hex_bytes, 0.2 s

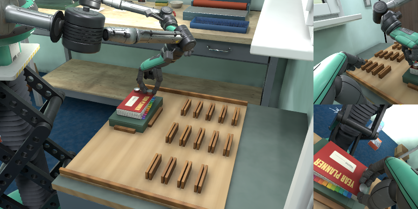R -26 496 922, -3 100 1, -94 -3 34, 17, tips 15 31 124, 24 62 125, 6 63 126, -10 40 66, -21 39 59. L 64 443 1108, -11 78 -62, -59 45 67, 96, tips 15 12 123, 21 -106 124, 4 -106 125, -13 -107 122, -28 -104 102. Base. Camera 580, 0 52 86, 100 0 0

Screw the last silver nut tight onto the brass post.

80080280D8017EAB70D8A8008008008008008008017EF7FD800800800800800800800800800800800800000800800800800800800800800800800800800800800800800800800
